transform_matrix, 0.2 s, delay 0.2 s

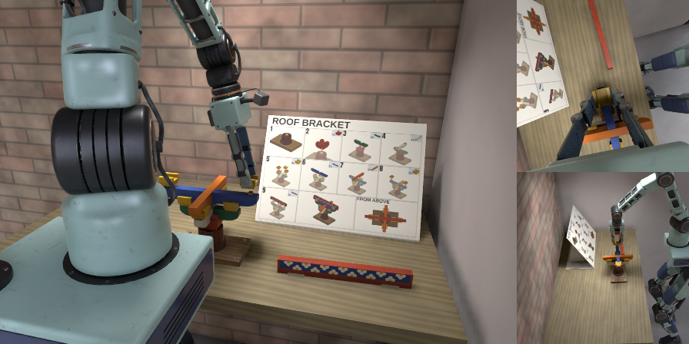R 427 -68 215, -1 -24 -97, -100 0 1, 36. Base. Camera -363 -284 524, 91 22 -35, 24 -97 0
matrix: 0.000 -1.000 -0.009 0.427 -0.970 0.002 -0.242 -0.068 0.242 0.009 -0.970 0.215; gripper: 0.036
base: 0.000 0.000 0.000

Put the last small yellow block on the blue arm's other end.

matrix: -0.008 -1.000 -0.012 0.427 -0.970 0.010 -0.242 -0.069 0.242 0.010 -0.970 0.212; gripper: 0.027
